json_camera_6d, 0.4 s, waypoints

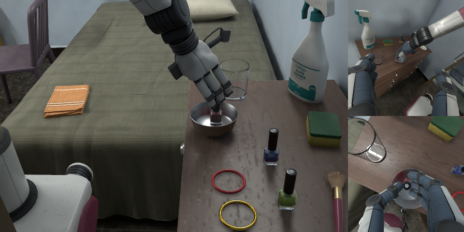R 94 -48 833, 46 65 60, 41 44 -80, 14, tips 0 -15 144, 23 13 146, 0 16 147, -23 13 146. L -107 -325 885, 60 69 -40, -70 20 -69, 126, tips 0 76 145, 23 -74 147, 0 -74 147, -23 -74 147. Camera 503, -6 -84 -55
{"right": {"position": [0.094, -0.048, 0.833], "rotation": [0.784, -0.617, 0.066, 0.410, 0.437, -0.800], "gripper": 0.014, "thumb": [0.000, -0.015, 0.144], "index": [0.023, 0.013, 0.146], "middle": [0.000, 0.016, 0.147], "ring": [-0.023, 0.013, 0.146]}, "left": {"position": [-0.107, -0.325, 0.885], "rotation": [0.396, -0.691, -0.605, -0.698, 0.201, -0.687], "gripper": 0.126, "thumb": [0.000, 0.076, 0.145], "index": [0.023, -0.074, 0.147], "middle": [0.000, -0.074, 0.147], "ring": [-0.023, -0.074, 0.147]}}

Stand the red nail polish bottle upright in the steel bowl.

{"right": {"position": [0.094, -0.048, 0.833], "rotation": [0.785, -0.616, 0.066, 0.410, 0.438, -0.800], "gripper": 0.024, "thumb": [0.000, -0.020, 0.145], "index": [0.023, 0.019, 0.146], "middle": [0.000, 0.021, 0.147], "ring": [-0.023, 0.019, 0.146]}, "left": {"position": [-0.107, -0.325, 0.885], "rotation": [0.396, -0.691, -0.604, -0.698, 0.201, -0.687], "gripper": 0.126, "thumb": [0.000, 0.076, 0.145], "index": [0.023, -0.074, 0.147], "middle": [0.000, -0.074, 0.147], "ring": [-0.023, -0.074, 0.147]}}
